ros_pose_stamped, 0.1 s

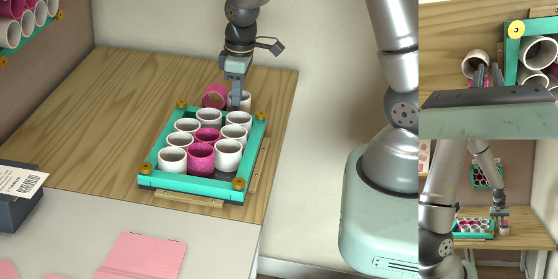R 409 -196 52, 0 0 -100, 0 100 0, 16. Camera 203 1015 747, 18 -81 -55, -97 -23 3
pose: {position: {x: 0.4085, y: -0.1962, z: 0.0523}, orientation: {x: 0.000, y: 1.000, z: -0.001, w: 0.000}}
gripper: {position: 0.0156}

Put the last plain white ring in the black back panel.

pose: {position: {x: 0.4080, y: -0.1960, z: 0.0437}, orientation: {x: 0.000, y: 1.000, z: -0.001, w: 0.001}}
